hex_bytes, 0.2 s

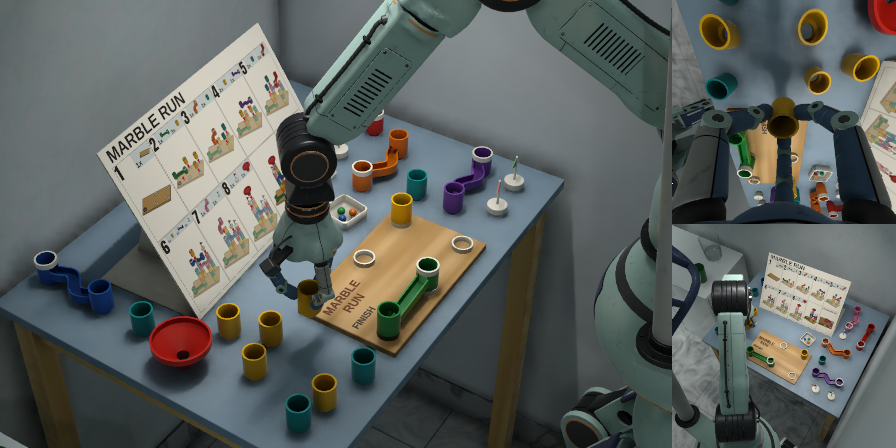R -47 1093 1138, -1 100 -1, -46 0 89, 27, tips 0 -22 144, 18 10 144, -18 11 144. Base. Camera 1202, -1 65 76, 100 1 0

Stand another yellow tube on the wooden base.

62895F7ED8077ED71AEA4800800800800800800800800800800800800
